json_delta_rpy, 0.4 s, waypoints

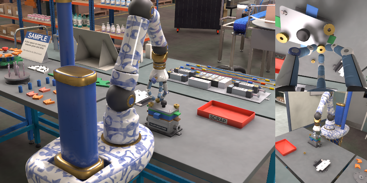R 431 84 142, 0 0 -100, 18 98 0, 26, tips 0 -21 146, 18 11 146, -18 11 146. Base. Camera -877 -813 784, 73 57 -36, 62 -79 1

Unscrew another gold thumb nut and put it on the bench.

{"arm": {"position": {"x": 0.1, "y": 0.1, "z": 1.5}, "rotation": {"roll": 0.0, "pitch": -0.1, "yaw": -55.9}, "grip": 0.21, "thumb": {"thumb_x": 0.0, "thumb_y": -1.5, "thumb_z": 0.0}, "index": {"index_x": 1.5, "index_y": 1.0, "index_z": 1.0}, "middle": {"middle_x": -1.2, "middle_y": -0.1, "middle_z": 0.0}}, "base": {"forward": -0.1, "left": 0.1, "turn_left": 0.0}}
